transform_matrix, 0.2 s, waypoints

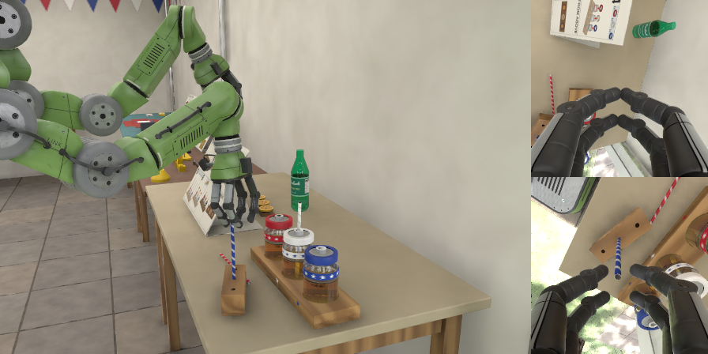R 527 -8 200, 8 -12 -99, 81 59 -1, 24, tips 18 -20 147, 18 20 147, -18 20 146, -18 -20 147. L 602 309 416, 51 13 -85, 83 21 52, 0, tips 18 7 146, 18 -6 146, -18 -8 146, -18 5 145. Base. Camera 280 -934 543, 31 92 -25, 95 -32 -1
right matrix: -0.582 0.809 0.077 0.527 0.801 0.587 -0.117 -0.008 -0.140 -0.006 -0.990 0.200; gripper: 0.024; thumb: 0.018 -0.020 0.147; index: 0.018 0.020 0.147; middle: -0.018 0.020 0.146; ring: -0.018 -0.020 0.147
left matrix: -0.243 0.827 0.508 0.602 0.970 0.206 0.130 0.309 0.003 0.524 -0.852 0.416; gripper: 0.000; thumb: 0.018 0.007 0.146; index: 0.018 -0.006 0.146; middle: -0.018 -0.008 0.146; ring: -0.018 0.005 0.145
base: 0.000 0.000 0.000

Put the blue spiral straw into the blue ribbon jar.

right matrix: -0.582 0.809 0.077 0.525 0.801 0.587 -0.117 -0.009 -0.140 -0.006 -0.990 0.200; middle: -0.018 0.020 0.147
left thumb: 0.018 0.005 0.145; index: 0.018 -0.003 0.144; middle: -0.018 -0.005 0.145; ring: -0.018 0.002 0.144
